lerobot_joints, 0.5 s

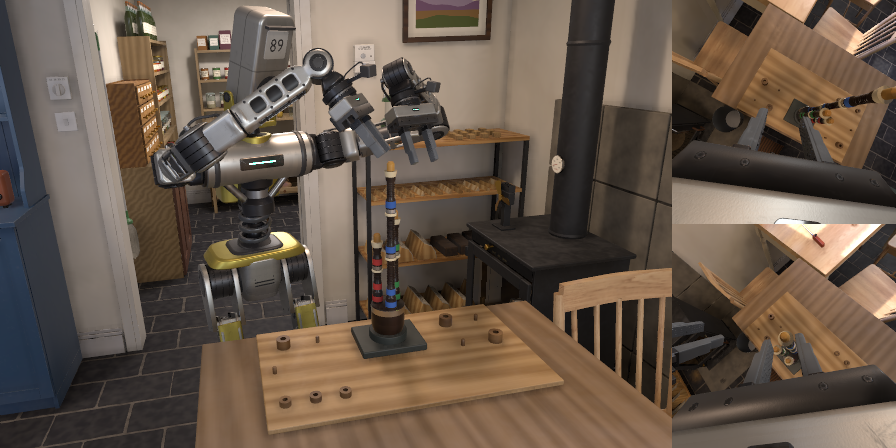R joints 106 -3 -62 69 -103 87 27, 496 138 468, 43 44 -78, 71 -70 0, 32. L joints 115 64 -76 113 -89 102 52, 433 285 424, 50 3 -87, 6 -100 0, 45. Torso joints 438. Base. Camera 1415 -381 658, -87 39 -31, 42 91 -4
{"right_j1.pos": 106.0, "right_j2.pos": -2.9, "right_j3.pos": -61.8, "right_j4.pos": 68.8, "right_j5.pos": -102.7, "right_j6.pos": 87.1, "right_j7.pos": 27.4, "right_grip.pos": 29, "left_j1.pos": 115.4, "left_j2.pos": 63.9, "left_j3.pos": -75.6, "left_j4.pos": 113.2, "left_j5.pos": -88.7, "left_j6.pos": 101.5, "left_j7.pos": 52.3, "left_grip.pos": 41, "t1.pos": 438.4, "forward.pos": 0.0, "left.pos": 0.0, "turn_left.pos": 0.0}

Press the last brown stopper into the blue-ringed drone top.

{"right_j1.pos": 108.1, "right_j2.pos": 4.2, "right_j3.pos": -58.1, "right_j4.pos": 82.8, "right_j5.pos": -98.3, "right_j6.pos": 93.6, "right_j7.pos": 35.2, "right_grip.pos": 41, "left_j1.pos": 115.4, "left_j2.pos": 63.9, "left_j3.pos": -75.6, "left_j4.pos": 113.2, "left_j5.pos": -88.7, "left_j6.pos": 101.5, "left_j7.pos": 52.3, "left_grip.pos": 41, "t1.pos": 438.4, "forward.pos": 0.0, "left.pos": 0.0, "turn_left.pos": 0.0}
